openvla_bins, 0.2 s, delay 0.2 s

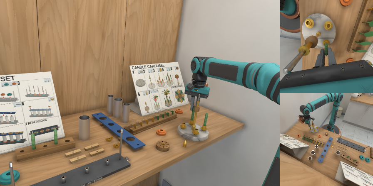R 277 79 1096, -8 94 33, -88 -22 41, 12. Camera 517, 8 -94 -32

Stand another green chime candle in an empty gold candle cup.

127 131 129 128 128 128 20
